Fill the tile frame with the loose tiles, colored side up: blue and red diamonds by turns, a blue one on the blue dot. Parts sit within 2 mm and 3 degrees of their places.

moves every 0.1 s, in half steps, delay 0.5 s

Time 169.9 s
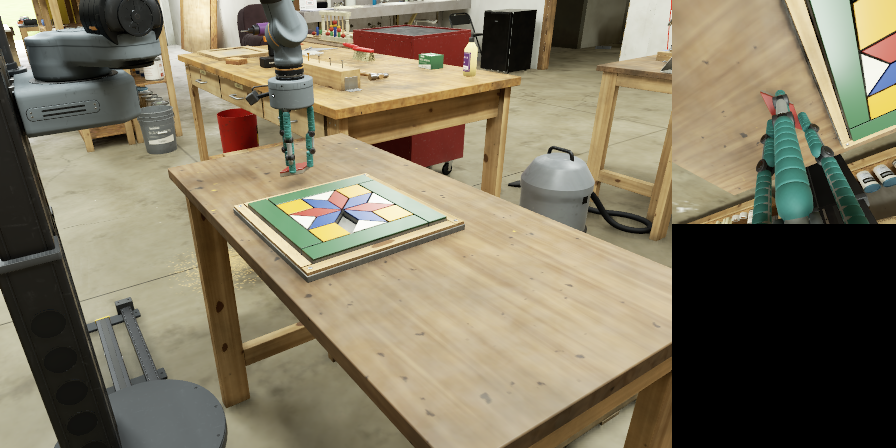C526 R473596542500600501572500430047e454469522

R537500409500466500500
R537500407500466500500
R539500405498466498500e509510432
R539500407498466498500e507512434
R537500411500466498500
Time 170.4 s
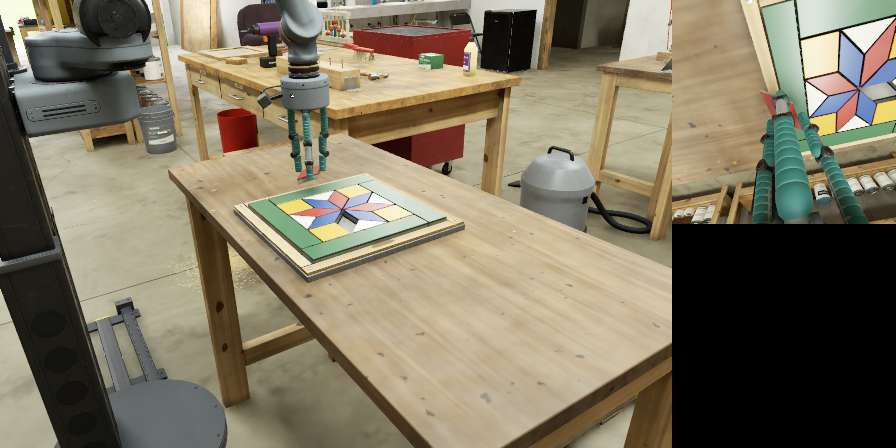C526 R483593520500600500589500455047e459467505

R537502417500466500500
R531506430498470500500
R525508442498472498500
R517510460498478498500
R510510474500486500500
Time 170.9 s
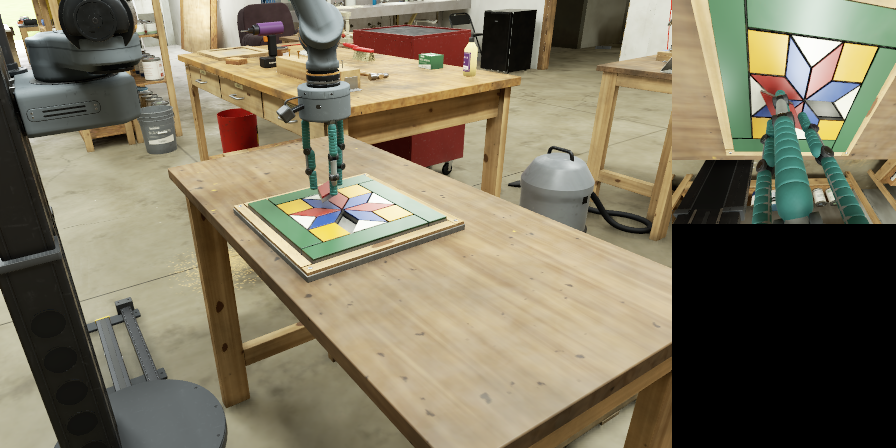C526 R494593495500600500599500485047e464469486

R504512488500492500500
R502510498
R500510502
R498508502
R500504500
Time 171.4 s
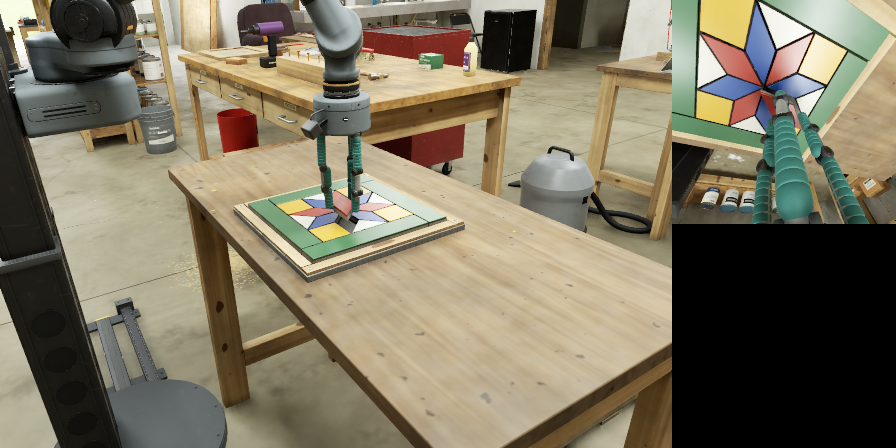C526 R502594477500600500599500512047e467473474

hold
hold
hold
R500500500
R500504500
